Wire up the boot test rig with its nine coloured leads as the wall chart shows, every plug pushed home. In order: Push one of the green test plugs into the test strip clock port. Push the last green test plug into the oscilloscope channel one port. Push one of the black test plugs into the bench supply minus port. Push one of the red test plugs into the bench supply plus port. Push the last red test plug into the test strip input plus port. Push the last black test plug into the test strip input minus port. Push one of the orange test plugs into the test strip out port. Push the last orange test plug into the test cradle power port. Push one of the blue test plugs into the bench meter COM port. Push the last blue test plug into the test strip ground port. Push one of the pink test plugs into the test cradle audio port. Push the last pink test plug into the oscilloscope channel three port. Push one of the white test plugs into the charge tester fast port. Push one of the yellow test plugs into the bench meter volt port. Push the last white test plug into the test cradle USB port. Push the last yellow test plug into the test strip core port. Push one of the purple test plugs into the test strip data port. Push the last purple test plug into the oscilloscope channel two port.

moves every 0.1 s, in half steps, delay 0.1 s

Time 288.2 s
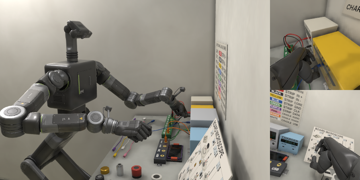C512 R508603495559578521579450465009t518530606i518564608m507544574r490541566l479539560e384571476 L579626625550582472467488406009t517470606i518436608m506456574r490460566l478461559e493605668

R496518607511508517500 L487406466505522481500
R496518607511508517500e550552517 L497408454510528488500e529470493
R496518607510506515500 L505410447512530493500e538460483
R496518607510506515500 L508412443516530496500e542456475
R496518607510506515500 L507412441516530496500e540452470
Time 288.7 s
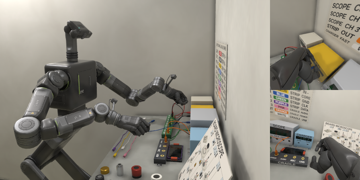C512 R506609523549583526582465455009t518530606i518564608m507544574r490541566l479539560e395585481 L577601615555576464447499415009t517470606i518436608m506456574r490460566l478461559e498600669

R496518607510506515500 L506412442516530496500e537450469
R494516607510508515500 L506408442516532496500e536446467
R493518605512508515500 L506410442516532496500e534444466
R495518605512508515500 L506410442515530494500e531442464
R496522607510506515500 L506408442515530494500
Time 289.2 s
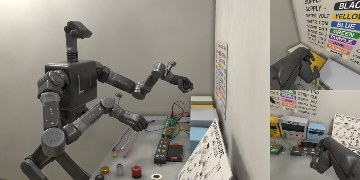C512 R505614551539586532583482447009t518530606i518564608m507544574r490541566l479539560e413602495 L579578599547580462425512435009t517470606i518436608m506456574r490460566l478461559e508586660

R496528600510506515500 L506410442516530496500
R499538592510506515500 L505408440518532495500
R504552565506504510500e521528554 L505410440518532495500
R508560538505504507500e501518530 L505408440515530494500
R509554512e487510511 L505410440515530494500
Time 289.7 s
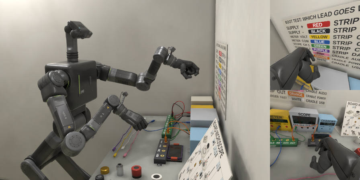C512 R505624576530588538581498441009t518530606i518564608m507544574r490541566l479539560e426614514 L581555583539584462411524462009t517470606i518436608m506456574r490460566l478461559e514569649

R506544500e485506499 L505408440515530494500
R502524495e490504495 L504412443516530496500
L504416443514528497500
L504422449511526496500
L503434458511522496500
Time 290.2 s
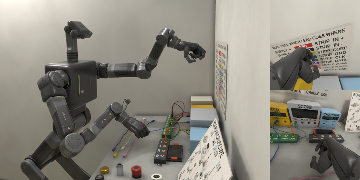C512 R507633577529588539580500440009t518530606i518564608m507544574r490541566l479539560e424615516 L582532567531588465405530491009t517470606i518436608m506456574r490460566l478461559e514546636

L502446467509518496500
L501460476505512496500
L500478489501506497500
hold
hold
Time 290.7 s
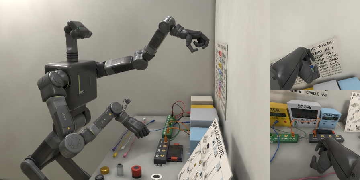C512 R507633577529587539580500440009t518530606i518564608m507544574r490541566l479539560e424615516 L583519558529590467406533508009t517470606i518436608m506456574r490460566l478461559e510532628

hold
hold
hold
R497498499
hold
hold
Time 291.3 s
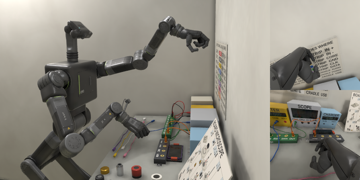C512 R507633577529587539580500440009t518530606i518564608m507544574r490541566l479539560e423615516 L583519558529590467406533508009t517470606i518436608m506456574r490460566l478461559e510533628

hold
B500501504
B500503515
B500506531
B500510546
B500513557
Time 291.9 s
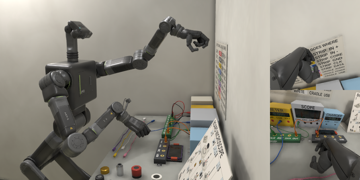C512 R508633582527587540583500444009t518530606i518564608m507544574r490541566l479539560e428615517 L585519567530590469406533503009t517470606i518436608m506456574r490460566l478461559e509533634

B499515566
B499515570
B499514569
R498498498 B500513564
B500512556
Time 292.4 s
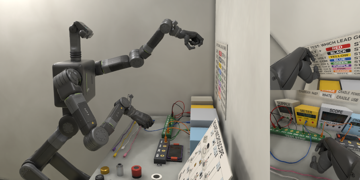C512 R514633615517588545594500465009t518530606i518564608m507544574r490541566l479539560e451615532 L592519618537590476408533481009t517470606i518436608m506456574r490460566l478461559e503533664

B500510543
B500506527
B500502512
hold
hold
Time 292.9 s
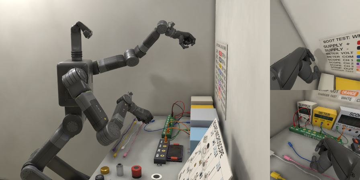C512 R513633633511588547598500479009t518530606i518564608m507544574r490541566l479539560e463615543 L590519648540590481411533468009t517470606i518436608m506456574r490460566l478461559e495533681

hold
hold
hold
R501500520500508500500
R504502540500518500500
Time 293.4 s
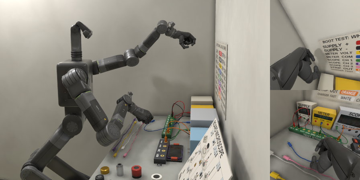C512 R513633633511587547598500478009t518530606i518564608m507544574r490541566l479539560e463615542 L591519647540590482411533468009t517470606i518436608m506456574r490460566l478461559e495533680

R507504560500526500500
R508506571500530500500
R510506579500534500500e506504614
R510504579500534500500e508494615
R508502573498532500500e519480599
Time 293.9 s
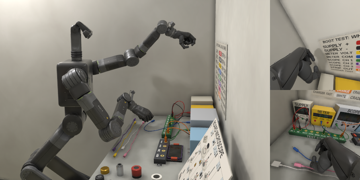C512 R516635648521587544590500456009t518530606i518564608m507544574r490541566l479539560e463619566 L591519647540590482411533468009t517470606i518436608m506456574r490460566l478461559e495533680

R507502560498528498500e530468580
R505502548500522498500e529466560
R504502534500516500500e522472543
R501500518e513482525
Re506494506
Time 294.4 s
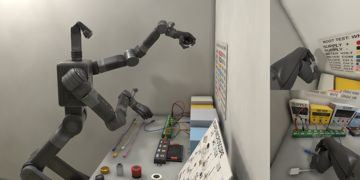C512 R519637664531588537577499436009t518530606i518564608m507544574r490541566l479539560e469612586 L591519647540590482411533468009t517470606i518436608m506456574r490460566l478461559e495533680

R498496498502500500500
hold
R500498498
R512508503e512490499
R524516505502498502500e526480495
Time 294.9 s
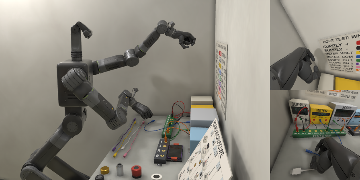C512 R519637664531587537576500436009t518530606i518564608m507544574r490541566l479539560e470611587 L590519647540590482411533468009t517470606i518436608m506456574r490460566l478461559e495533680

R530520506504498504500e530476496
R530522504e528476496
R526526503502498502500e524478497
R518530503502498502500e520482499
R508526502e512488499
